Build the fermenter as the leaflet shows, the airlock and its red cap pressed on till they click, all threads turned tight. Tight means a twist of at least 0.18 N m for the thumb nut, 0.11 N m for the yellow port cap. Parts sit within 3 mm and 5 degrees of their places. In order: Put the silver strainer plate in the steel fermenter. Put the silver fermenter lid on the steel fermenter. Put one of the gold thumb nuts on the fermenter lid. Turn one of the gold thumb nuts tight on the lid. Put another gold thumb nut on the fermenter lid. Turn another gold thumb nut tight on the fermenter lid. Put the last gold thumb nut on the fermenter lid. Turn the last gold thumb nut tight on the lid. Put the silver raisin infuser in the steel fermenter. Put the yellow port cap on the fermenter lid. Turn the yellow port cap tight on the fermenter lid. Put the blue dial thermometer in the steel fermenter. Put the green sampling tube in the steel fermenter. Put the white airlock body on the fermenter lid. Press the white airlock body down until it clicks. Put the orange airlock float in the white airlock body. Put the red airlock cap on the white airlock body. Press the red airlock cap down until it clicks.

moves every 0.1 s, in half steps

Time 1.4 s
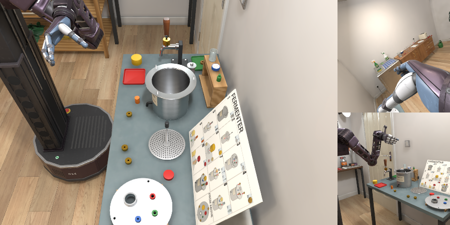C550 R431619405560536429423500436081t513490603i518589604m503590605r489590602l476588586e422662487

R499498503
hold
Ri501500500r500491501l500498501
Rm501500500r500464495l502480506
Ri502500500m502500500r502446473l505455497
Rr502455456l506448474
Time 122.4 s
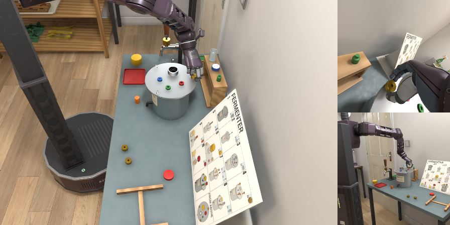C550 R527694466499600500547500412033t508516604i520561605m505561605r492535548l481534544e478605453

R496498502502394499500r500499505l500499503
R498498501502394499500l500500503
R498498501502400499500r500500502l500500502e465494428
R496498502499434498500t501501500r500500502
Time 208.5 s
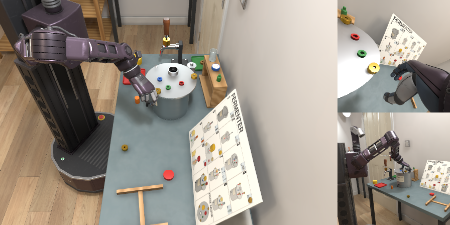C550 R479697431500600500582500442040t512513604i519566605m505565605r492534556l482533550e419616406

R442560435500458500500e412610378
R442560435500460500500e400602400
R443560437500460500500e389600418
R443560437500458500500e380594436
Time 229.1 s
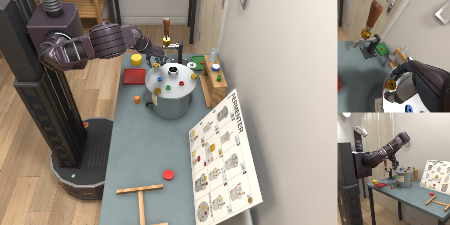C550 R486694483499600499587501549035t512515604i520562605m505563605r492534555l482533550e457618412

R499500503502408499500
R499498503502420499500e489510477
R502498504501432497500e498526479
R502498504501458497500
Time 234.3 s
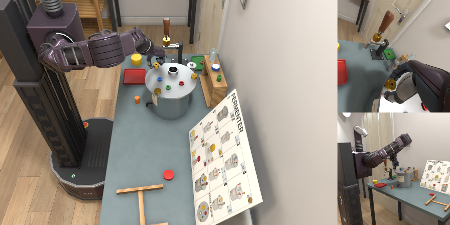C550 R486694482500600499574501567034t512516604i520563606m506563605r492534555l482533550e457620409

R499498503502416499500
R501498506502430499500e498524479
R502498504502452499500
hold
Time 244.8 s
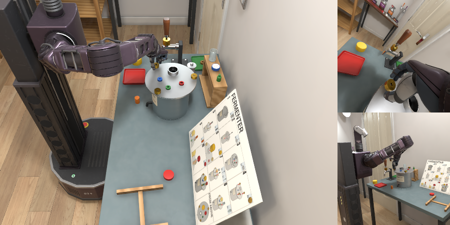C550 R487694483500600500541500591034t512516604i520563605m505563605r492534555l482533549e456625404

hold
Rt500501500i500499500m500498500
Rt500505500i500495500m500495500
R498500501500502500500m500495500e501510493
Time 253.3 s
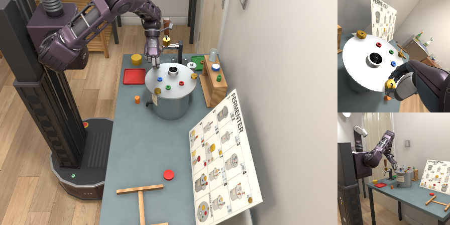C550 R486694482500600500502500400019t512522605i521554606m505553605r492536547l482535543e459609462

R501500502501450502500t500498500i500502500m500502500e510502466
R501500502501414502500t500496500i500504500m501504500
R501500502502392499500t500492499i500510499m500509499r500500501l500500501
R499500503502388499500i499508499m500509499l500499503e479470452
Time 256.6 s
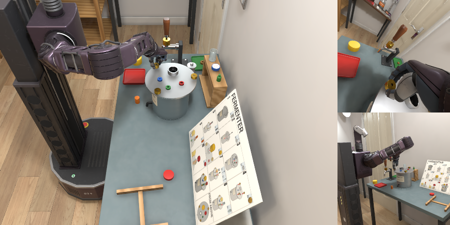C550 R486694483500600500557500582019t511522604i520554605m505555605r492534553l482533548e456626403

R499500503498580501500t503514497i499493498r500500498l501500498
R501500502499600498500r500500498
R499498503499608498500t504514496i498492497m500492497r500500498l501500498e534482566
R499498503500610500500t503517495i498490497m500492497r500500498l500500498e529450595
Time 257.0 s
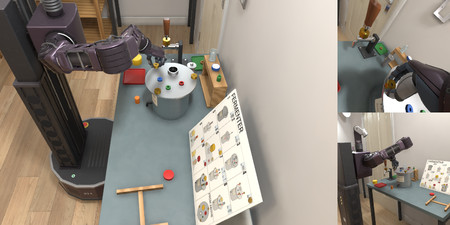C550 R487694483499600500596501529019t512522604i520554605m505554605r492534551l483533546e461626410

R499500503500608500500r500500498e512416625
R499498503499592498500i498491497r500500498l500500498e494410625
R498498501499572498500r500500498e485428605
R498498501500558500500e484454581
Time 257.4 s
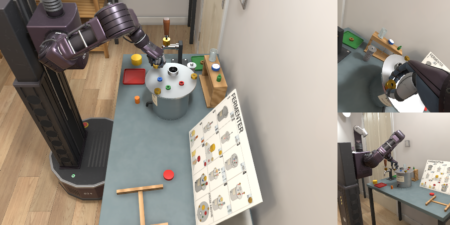C550 R487694483500600500597500477019t511523604i520554605m505554605r492533549l482533545e462612432

R498498501500554500500e489470568
R498498501498554501500t503512497i499493498m500494498r499501499l500501499
R498498501498552501500t503511497e498490550
R498498501500536500500
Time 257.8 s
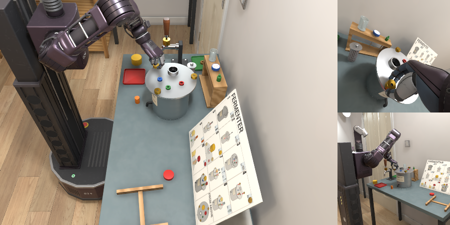C550 R487694483500600500581500441019t512522604i520554605m505554605r491534548l482534543e460608444

Rr500501499l500501499
hold
hold
R497498504500520500500e497498517
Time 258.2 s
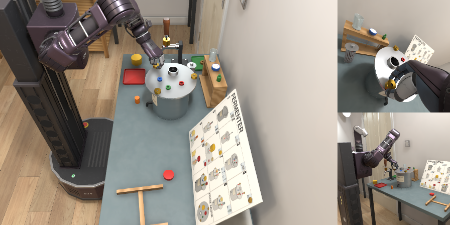C550 R487694482500600500578500438019t512522604i520554605m505554605r492535547l482534543e460608446

R497500504500540500500e493492537
R499498503500550500500e489490550
R499498503500552500500t502512497r500501500l500501500
R498498501500552500500
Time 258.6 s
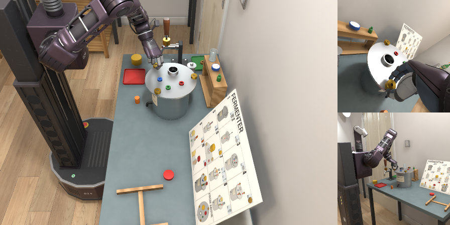C550 R487694483500600500553500415019t512522604i520554605m505554605r492535547l482535543e459606453

R498498501500552500500t503513496
R496498502500552500500t503512497
R497498504500552500500e503508525
R499498503500552500500t503511497e496502533
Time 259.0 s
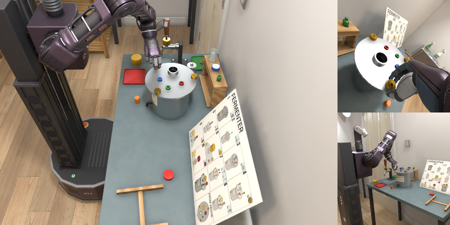C550 R487694482500600500520501402019t512522604i520554605m505554605r492536547l482535543e460609457

R499498503500548500500e492498535
R497498504500532500500
Rt503513497i498492498m500493497
Rt503514496i498490497m500492497
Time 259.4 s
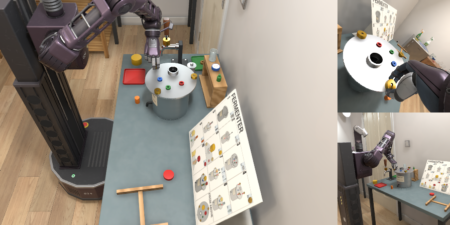C550 R487694482500600501501501400019t512523604i520554605m505555605r492536547l482535543e459609461

Rt503516495m500491496
hold
R498498501500496500500t501508498i499495498m500496498
R498498501500494500500t500499500i499500500m500500501
R498500501500470500500t500498500i500502500m500502500e503500483
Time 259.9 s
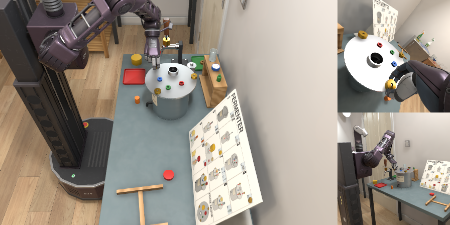C550 R487694482500600500505500400021t512521604i520555605m505555606r492536547l482535543e459609461

R498500501500434500500t500496500i500504500m500504500e506498462
R499500503500402500500t500494500i500508500m500507499r500500501l500500501
R501498502500392500500t500494500m500507500r500497503l500498504e483474457
R498498501500390500500t501497500i500504500m500504500r500498505l500499503
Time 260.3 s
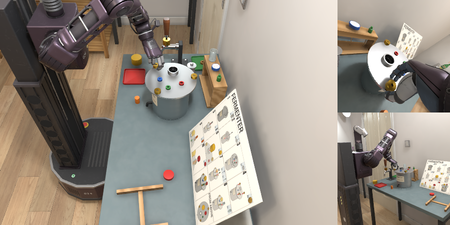C550 R487694483499600500564500423034t512516604i520563606m505562605r492534549l482534545e459606454

R496500502500390500500r500499503l501498505e495492422
R496500502500390500500r500500502l500500503e515524388
R501500502502390499500m501500500r500500502l500500501
R501500502502390499500l500500501e501540375
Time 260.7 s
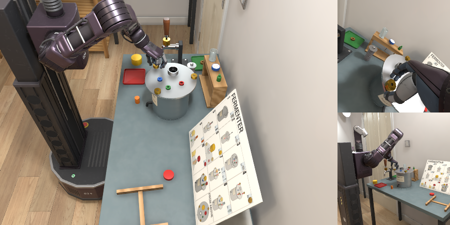C550 R487694483499600500599501488035t513516604i520563605m505563605r492534552l482534548e459608435

R499498503500392500500r500500502e494548374
R499498503499414498500r500500502e496554395
R500500500501452497500l500500501
Rr500500502e501520475
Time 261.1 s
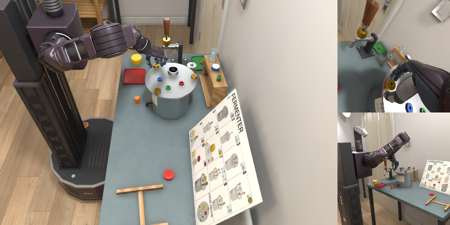C550 R487694482500600500593500536035t513516604i520563605m506563605r492533555l482533549e458617416

R500500504
Rl501499501
hold
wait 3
Rt500504500i500495500m500495500
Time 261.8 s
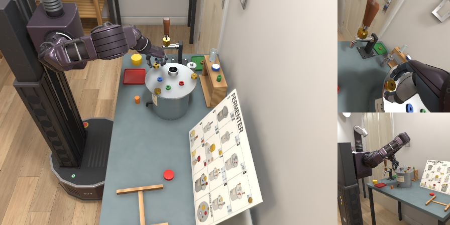C550 R487694483500600500593500536035t513516604i520563605m506563605r492533556l482533550e459618415

R498498501498502501500
Ri500495500m500495500
R498498501500502500500t500504500i500494500m500495500
R498500501500504500500i500495500m500495500
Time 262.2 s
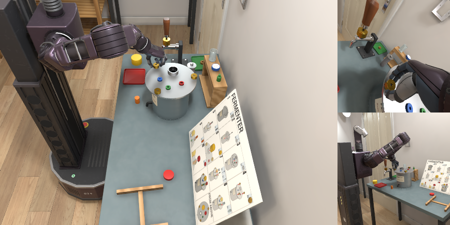C550 R487694483500600500594500535025t513519604i520557605m506557605r492533556l482533550e459617415

R498500501500506500500t500503500i500494500m500495500
R499500503500508500500t500499500i500499500m500499500
R499500503500510500500t500506499i499496499m499497499r500500499l500500499
R498500501500516500500t501514496i499494497m499494497r500500497l500500498
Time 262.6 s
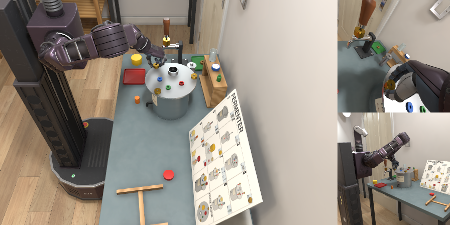C550 R487694483500600500595500530022t513520604i520554606m506555606r492533556l482533550e459617416

R498500501500526500500t502518495i499491497m499492496
R498500501500538500500l501500498
R500498500500546500500t502517496i498491498m500491497r500500498l501500498
R498498501500550500500r500500498
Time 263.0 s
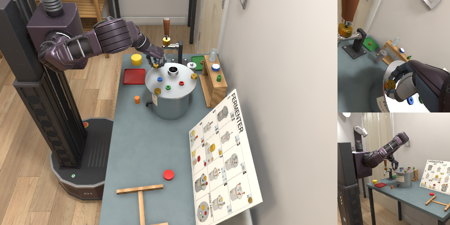C550 R487694483500600500600500507019t512522604i520553605m505554605r492533553l483533548e461616421

R498500501500552500500t502517495r500500498l500500498e504476558
R498500501498552501500r500500498l500500498e495460572
R498500501497548499500e488454575
R500500500497532499500t504517495i499491497m499490496r500500498l500500498
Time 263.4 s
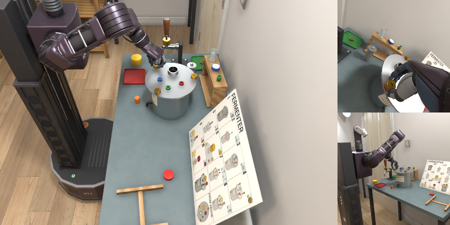C550 R487694483500600500596500473019t510522604i520553606m506555606r492533550l483533545e461610434

R497500499500514500500
Rt507517495r500501498l500501499
hold
hold
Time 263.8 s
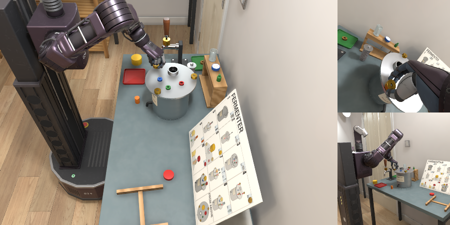C550 R487694483500600500595500468018t511522604i521552605m505555605r492534548l482534544e460609436

R498500501500502500500t507522492i497489496m500488494r499501499l500501499
R500502500500506500500t507524491m500487494
R500504500t508524491i497488495
R498504501500506500500r500501499l500501499
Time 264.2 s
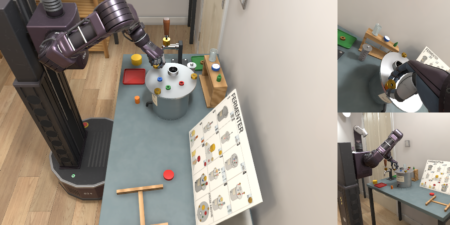C550 R487694483500600500594500465018t511523604i521552605m506554605r491535548l482534543e461610437

R498504501500512500500e499496516
R498504501498518501500
R498504501498522501500
R498504501500524500500
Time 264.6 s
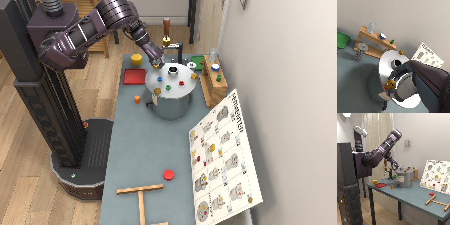C550 R487694483500600500589500454018t511523604i521552605m506554605r492535547l482535542e461609440

R498504501500526500500
R498504501500526500500t510524491r500501500
R498504501500524500500e496494529
R498504501500524500500e490486534
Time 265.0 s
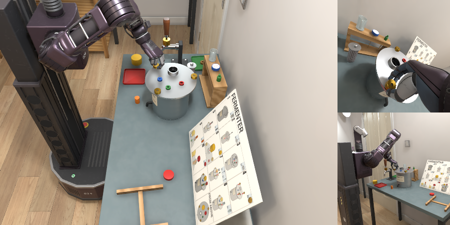C550 R487694483500600500580500441018t510523604i521552605m506554605r492536547l482535542e461609444

R498502501500526500500
R500502500498526501500
R499504498498526501500t512524491i496488496
R497504499500522500500
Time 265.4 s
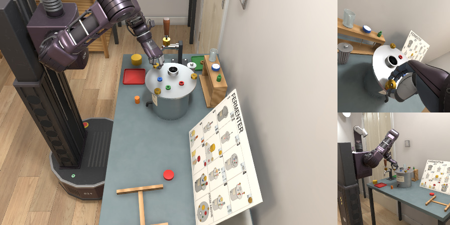C550 R487694483500600500571500429018t510523604i521552605m506554605r492536547l482535542e460608448

R497502499500516500500
hold
hold
hold
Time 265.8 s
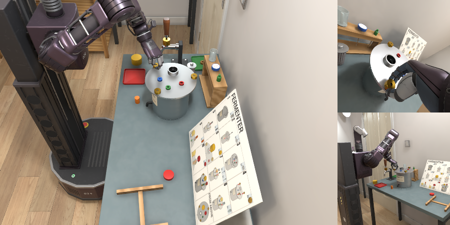C550 R486694482500600500566500425018t512523604i519553605m506553605r492536547l482535542e460608449

R502506504500506500500e497494512
R501506502500510500500t512525490i498486495e493492521
R502506504500516500500e491490527
R502506504501520502500
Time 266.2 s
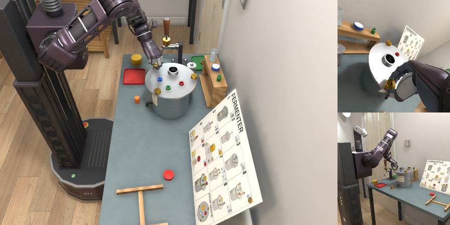C550 R486695482500600500560500420018t511523604i519553605m506553604r492536547l482535542e459607452

R502506504500524500500
R501506502500526500500
R502506504500526500500
R502506504500524500500
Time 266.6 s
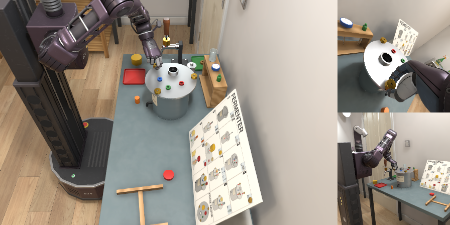C550 R486695482500600500547500412017t510523604i519553605m506553604r492536547l482535542e459607455

R502506504500524500500
R501506502500526500500
R501506502501526502500
R501504502501526502500
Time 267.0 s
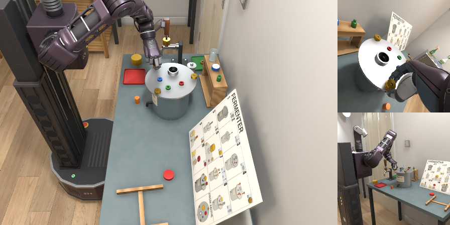C550 R486695482500600500532500405017t509523604i519553605m506553604r492536547l482535542e460609456

R501504502500520500500
R502506504500514500500
R501504502500510500500
R501504502500510500500
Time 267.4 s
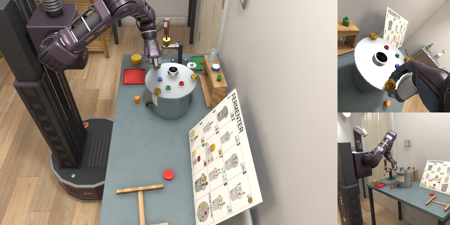C550 R486695482500600500524500403017t507523603i520553605m506553604r492536547l482535542e461610457

R501504502500510500500
R501504502500510500500
hold
hold
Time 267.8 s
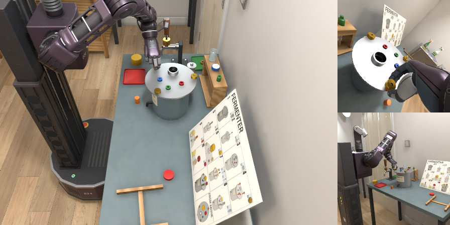C550 R486695482500600500520500402017t507523603i520553605m506553604r492536547l482535542e461610457

R501502502500496500500t514519494i498489497m499491497
R501500502500488500500t505506499i499496499m499497499
R501500502500482500500t500499500i500501500m500501500
R501498502500480500500t500497500i500503500m500503500
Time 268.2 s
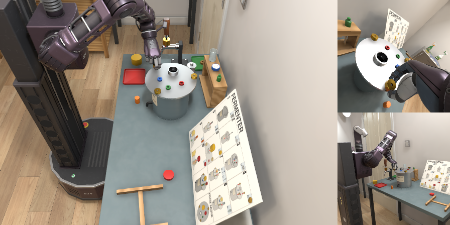C550 R487695482500600500529500404020t506522604i520554605m506554605r492536547l482535542e461609456

R499496503500482500500t501495500i500505500m501505500
R499496503500484500500t504493500i500510499m500509500r500499504l500499503
R499498503500490500500t505494501i500507500m499507500r500499503
R499500503500494500500t504497501r500498506l501498505
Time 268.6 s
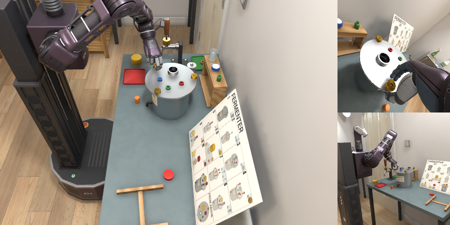C550 R487694482500600500538500407033t509516604i520562605m506562605r492535549l482534544e460608455

R498500501500496500500t503500500r500500503l500499502
Rt502501500r500500503l501498503
Rr500500502
hold
Rr500500502l500500501
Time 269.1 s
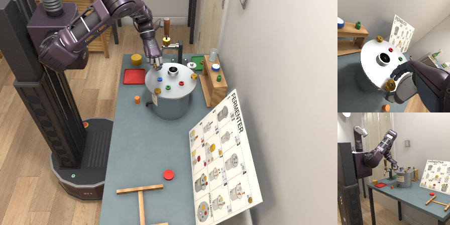C550 R487694482500600500539500408035t512516604i520563605m505563605r492534554l482532548e460608455

R499490503r500500501e491490504
R499476503e482480504
R498466501r500499501l500501501e475472503
R498462501e476472501
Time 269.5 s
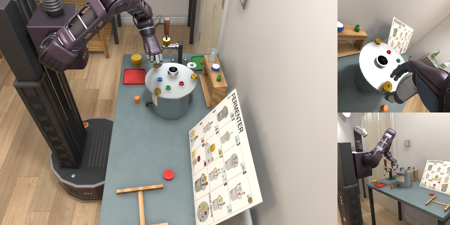C550 R487690482500600500539500408035t512516604i520563605m505563605r492534555l482532549e457605455

R498466501e478476500
R499472503e481480502
R498482501e486486503
hold
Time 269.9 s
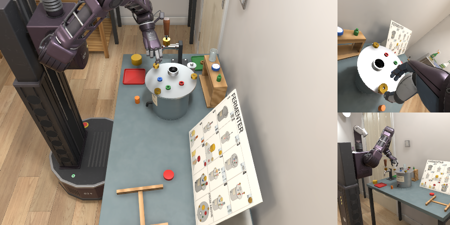C550 R487685482500600500539500408035t512516604i520563605m505563605r492534556l482533550e453601456

hold
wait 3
Rt500498501i500504501m500496499
Rt500490501i498513501m499484489
Rt500481501i496521500m499477476
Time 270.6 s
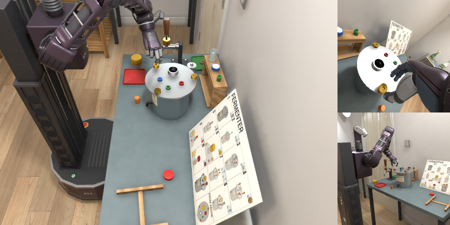C550 R487685482500600500539500408036t512514605i520565606m505561604r492534556l482533550e453601456

Rt500477499i495522498m500478463
Rt501482498i495514497
Rm501496482
Rm501500493
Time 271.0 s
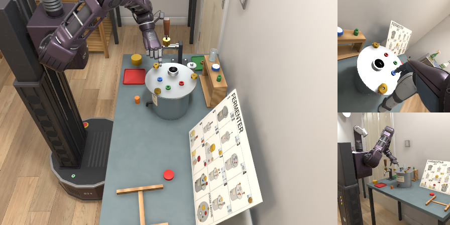C550 R487685482500600500539500408058t513491604i514587604m505536566r492534556l482533550e453601456

Rm500501496
hold
Rt499500500m500500499
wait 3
B499501500
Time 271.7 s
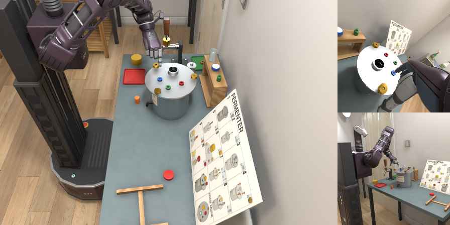C550 R487685482500600500539500408060t513489603i513588604m505537562r492534556l482533550e453601456

B495506500
R499498503 B488515500
B480526500
B473536500
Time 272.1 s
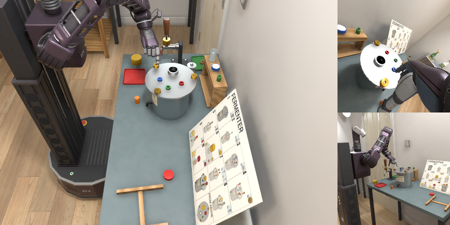C550 R482685487499600501539501408060t513489603i513588604m505537562r492534556l482533550e448601462

B467544499
B464548499
B461551499
B461551500
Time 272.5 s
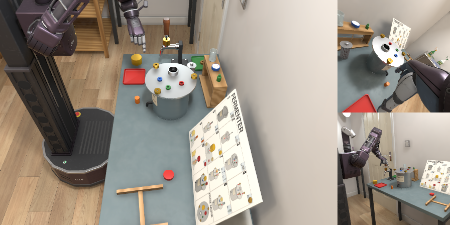C550 R467685507500600500539500408060t513489603i513588604m505537562r492534556l482533550e433601481

B463548500
B466544500
B471538499
B478530499
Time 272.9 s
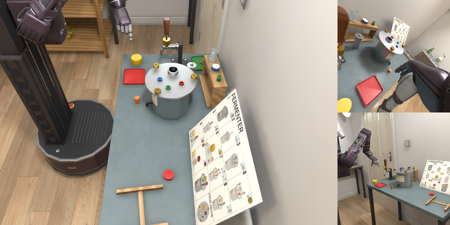C550 R451684527500600500539500408060t513489603i513588604m505537562r492534556l482533550e418601500

B485520500
B493509500
hold
hold
